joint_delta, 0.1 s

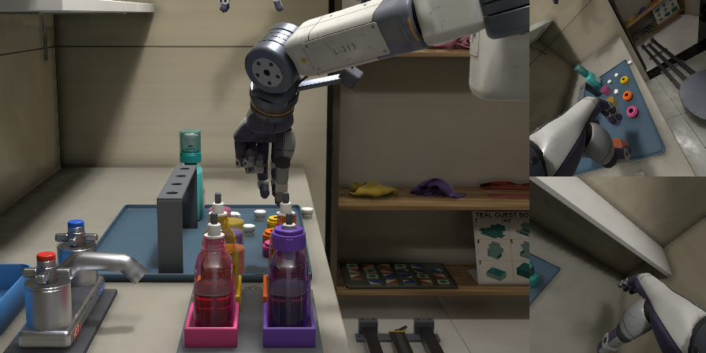R joints 83 50 -49 105 -115 100 -137, 569 -258 394, 0 0 -100, 100 0 0, 96, tips 15 -12 123, 21 106 124, 4 106 125, -13 107 122, -28 104 102. L joints 78 84 -94 112 111 -50 -53, 425 327 125, -1 2 -100, -36 93 2, 50, tips 15 -14 124, 24 -79 125, 6 -79 125, -10 -40 66, -22 -40 59. Torso joints 719. Base. Camera 244 1483 377, 16 -97 -19, -99 -17 0

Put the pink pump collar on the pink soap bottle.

Rt500500500 L475486474571305626796500t500500500i500500500m500500500r500500500l501500500 B500500500
